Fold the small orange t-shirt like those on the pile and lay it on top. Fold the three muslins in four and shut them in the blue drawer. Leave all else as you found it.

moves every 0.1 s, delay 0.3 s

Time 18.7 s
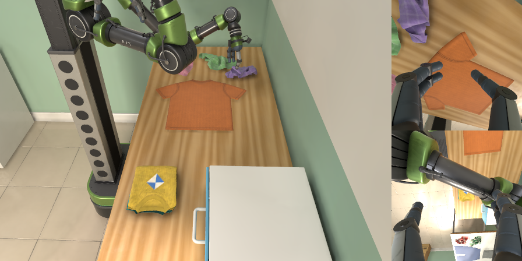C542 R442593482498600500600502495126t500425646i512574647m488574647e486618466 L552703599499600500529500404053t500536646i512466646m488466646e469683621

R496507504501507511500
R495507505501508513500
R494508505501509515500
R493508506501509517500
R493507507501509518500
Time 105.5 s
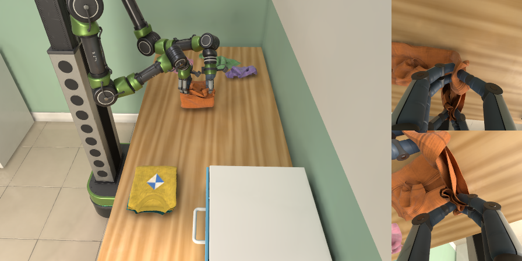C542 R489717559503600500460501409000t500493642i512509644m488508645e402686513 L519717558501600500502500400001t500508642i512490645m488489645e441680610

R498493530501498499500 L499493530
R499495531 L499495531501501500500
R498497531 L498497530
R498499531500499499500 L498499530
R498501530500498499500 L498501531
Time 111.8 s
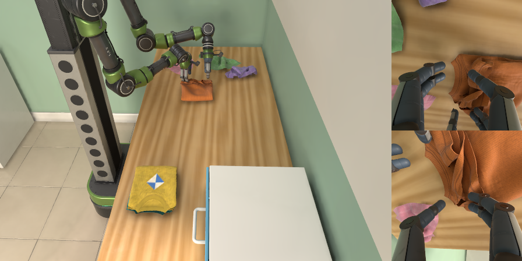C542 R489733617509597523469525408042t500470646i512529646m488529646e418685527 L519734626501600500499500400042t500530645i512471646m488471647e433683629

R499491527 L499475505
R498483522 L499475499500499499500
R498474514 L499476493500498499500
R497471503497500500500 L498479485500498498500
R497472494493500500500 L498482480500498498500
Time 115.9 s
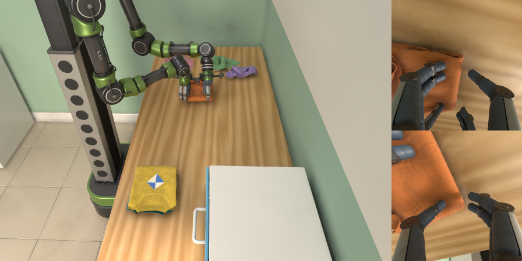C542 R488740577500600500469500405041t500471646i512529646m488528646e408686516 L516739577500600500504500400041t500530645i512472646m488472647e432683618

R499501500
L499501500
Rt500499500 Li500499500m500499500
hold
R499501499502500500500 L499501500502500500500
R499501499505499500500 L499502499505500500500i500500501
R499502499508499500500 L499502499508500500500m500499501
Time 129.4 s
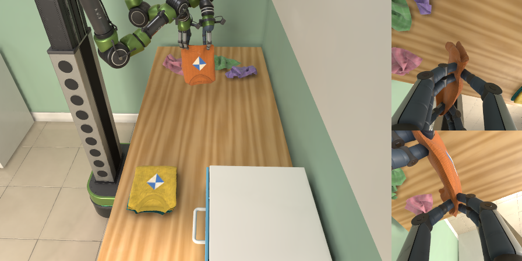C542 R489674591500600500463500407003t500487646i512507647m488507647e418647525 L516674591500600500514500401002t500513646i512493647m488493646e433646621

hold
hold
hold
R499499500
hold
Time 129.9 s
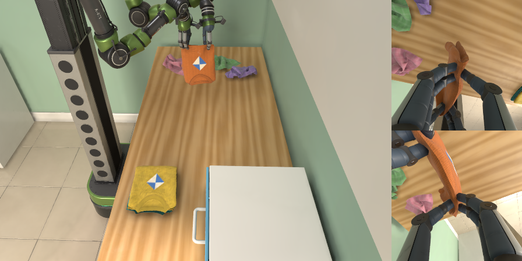C542 R489674591500600500463500407003t500487646i512507647m488507647e418647525 L517674591500600500514500401002t500513646i512493647m488493646e433646621

hold
hold
hold
hold
hold
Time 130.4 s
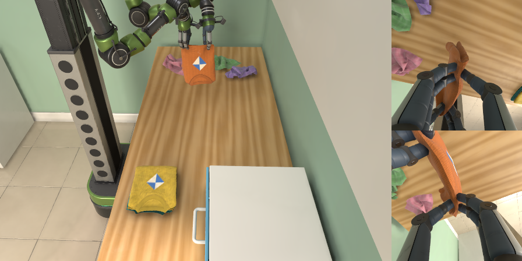C542 R489674591500600500463500407003t500487646i512507647m488507647e418647525 L517674591500600500514500401002t500513646i512493647m488493646e433646621

hold
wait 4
B499497500
B498491500
B497483500
B495475500
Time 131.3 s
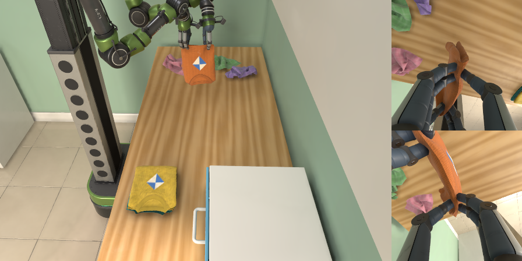C542 R489674591500600500463500407003t500487646i512507647m488507647e418647525 L517674591500600500514500401002t500513646i512493647m488493646e433646621

B493467500
L498498496 B492459500
B491453500
B490447501
B488443501
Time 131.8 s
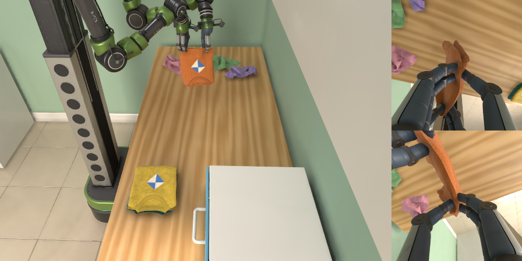C542 R487674581500600500463500407003t500487646i512507647m488507647e416647514 L514674581500600500514500401002t500513646i512493647m488493646e431646611

B487439500
B487435500
B487432500
B486432500
B486432500
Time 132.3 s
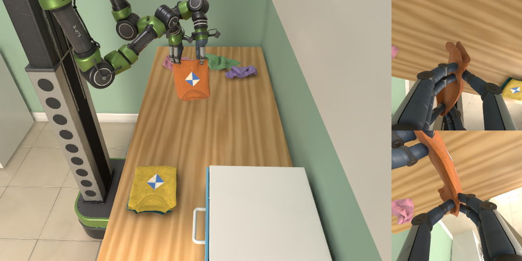C542 R480674552500600500463500407003t500487646i512507647m488507647e409647485 L507674552500600500514500401002t500513646i512493647m488493646e423646582

B487432501
B487433501
B487437500
B488441500
B489445500
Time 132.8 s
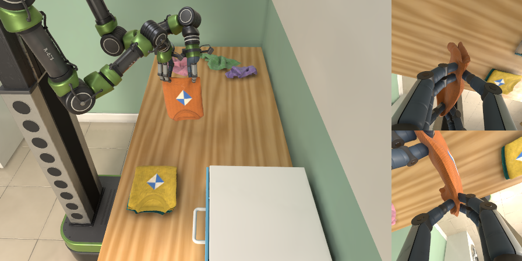C542 R471674515500600500463500407003t500487646i512507647m488507647e400647449 L498674515500600500514500401002t500513646i512493647m488493646e414646545

B490450500
B491456500
B493463500
B494471500
B496479500
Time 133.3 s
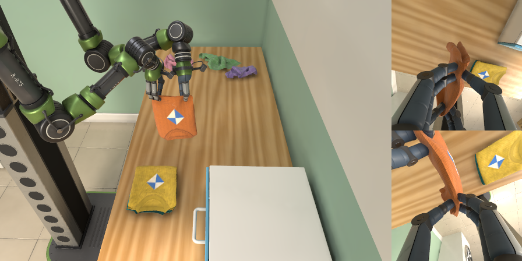C542 R463674483500600500463500407003t500487646i512507647m488507647e392647417 L490673483500600501514501401002t500513646i512493647m488493646e407646514

B497487500
hold
hold
hold
hold
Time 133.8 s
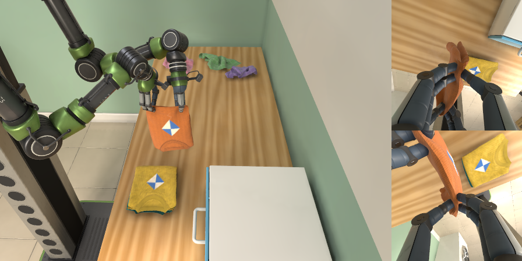C542 R460674469500600500463500407003t500487646i512507647m488507647e389647403 L487673469500600501514501401002t500513646i512493647m488493646e403646499

hold
hold
hold
hold
hold
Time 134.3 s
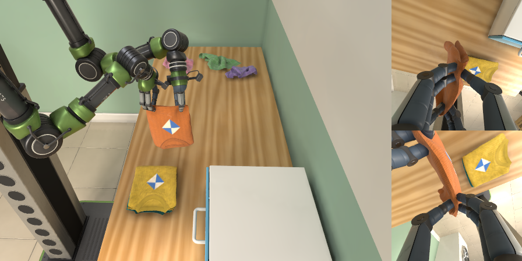C542 R460674470500600500463500407003t500487646i512507647m488507647e389647403 L487674470500600500514500401002t500513646i512493647m488493646e403646499

hold
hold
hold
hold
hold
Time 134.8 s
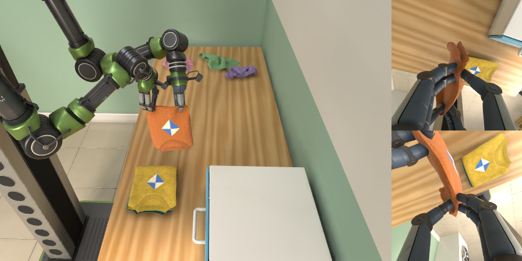C542 R459674470500600500463500407003t500487646i512507647m488507647e389647403 L487674469500600500514500401002t500513646i512493647m488493646e403646499

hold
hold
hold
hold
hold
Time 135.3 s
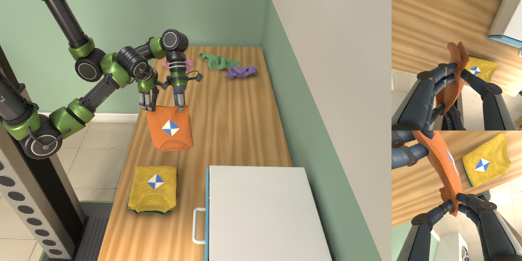C542 R459674470500600500463500407003t500487646i512507647m488507647e389647403 L487674469500600500514500401002t500513646i512493647m488493646e403646499

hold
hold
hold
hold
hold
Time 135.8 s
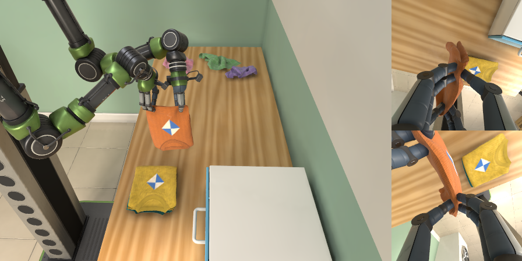C542 R460674470500600500463500407003t500487646i512507647m488507647e389647403 L487674469500600500514500401002t500513646i512493647m488493646e403646499

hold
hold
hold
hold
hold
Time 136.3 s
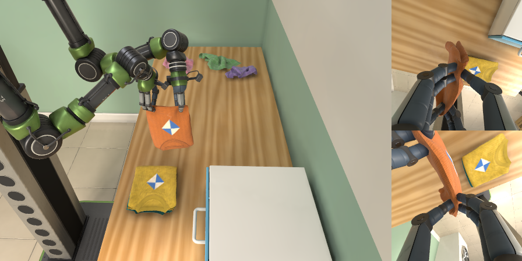C542 R460674470500600500463500407003t500487646i512507647m488507647e389647403 L487674469500600500514500401002t500513646i512493647m488493646e403646499

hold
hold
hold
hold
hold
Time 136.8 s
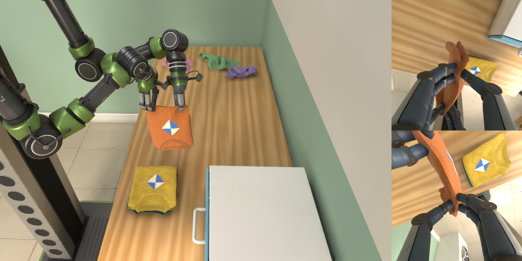C542 R459674470500600500463500407003t500487646i512507647m488507647e389647403 L487674469500600500514500401002t500513646i512493647m488493646e403646499

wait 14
R497499497 L497499497
R495499493 L495499493
R491498487 L491499487
R487497480 L488499480
R484497474 L484500473
R482496469 L482500468
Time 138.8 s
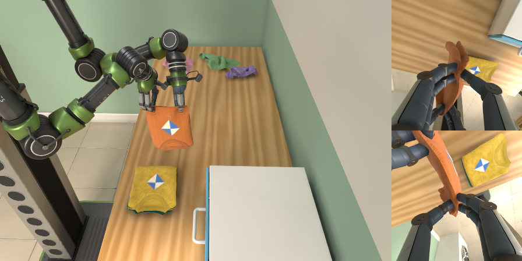C542 R459674469500600500463500407003t500487646i512507647m488507647e388647402 L486674469500600500514500401002t500513646i512493647m488493646e403646499

R482497466 L482500466
R482497465 L482499465
R484498465 L483499465
R485498465 L484500464
R486498464 L486500464
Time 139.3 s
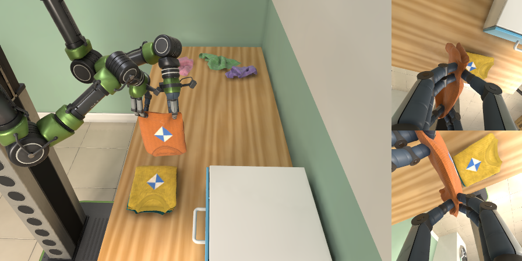C542 R453673458501600500463501407003t500487646i512507647m488507647e381649396 L480674458500600501514501401002t500513646i512493647m488493646e399647497

R487498464 L487500463
R488499463 L488500463
R489499463 L489500463
R490500462 L491500463
R492500462 L493500462
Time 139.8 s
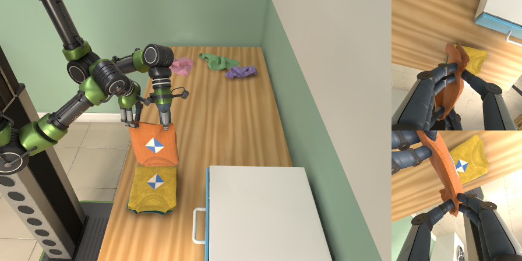C542 R447672444500600501463501407003t500487646i512507647m488507647e370649389 L474674443500600501514501401002t500513646i512493647m488493646e398647494

R494500462 L495500462
R496501463 L496501462
R497501463 L497501462
R498502462 L498502462
R499503462 L498502462
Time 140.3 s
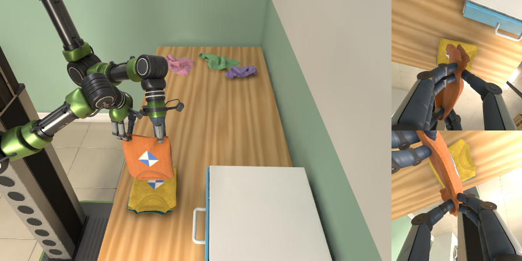C542 R444672428500600501463501407003t500487646i512507647m488507647e360647388 L471674427500600501514501401002t500513646i512493647m488493646e400646489

R499503462499501500500 L499502462
R499504463 L499503462
R499504463 L499504462
R498506463 L498506463
R498508464 L498508464
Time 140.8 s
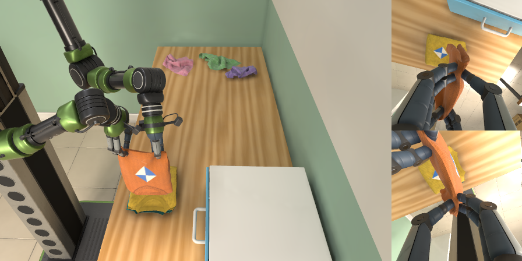C542 R443673412500600501463501407003t500487646i512507647m488507647e355647392 L471675411500600501514501401002t500513646i512493647m488493646e405643482

R498511468 L498510468
R498512473 L498512472
R498511480 L498510480
R498508487 L498507487
R499504494 L498504494
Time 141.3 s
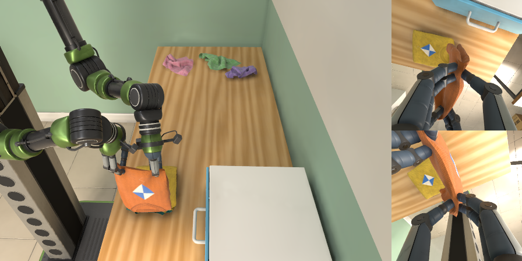C542 R443676396500600501462501407003t500487646i512507647m488507647e356647397 L470678395500600501514501401002t500513646i512493647m488493646e409639473

hold
hold
hold
R499501502 L499501502
R499503504 L499503504
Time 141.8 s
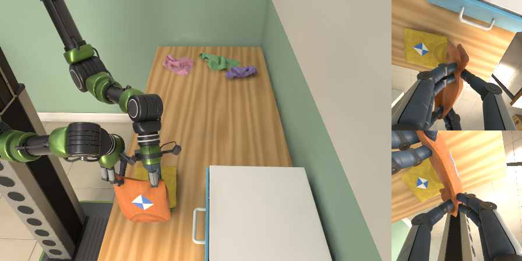C542 R443679390500600500462500407003t500487646i512507647m488507647e356647398 L470682389500600501514501401002t500513646i512493647m488493646e410638470

R499508507 L500507507
R499511511 L500511511
R499514515499500500500 L500514515499500500500
R499515519498500500500 L499515519497500500500
R500514523497500500500 L499513521496500500500
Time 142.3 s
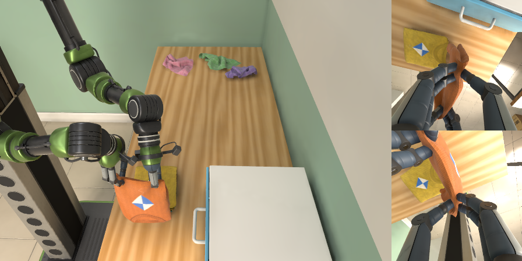C542 R443681391500600500462500407003t500487646i512507647m488507647e356646398 L470683390500600500514500401002t500513646i512493647m488493646e409638471

R500513525496500500500 L499512524496500500500
R499511526495500500500 L500511525495500500500
R499511526495500500500 L500511525495500500500
R500511526496500500500 L500510525495500500500
R500511525496500500500 L500511524495500500500
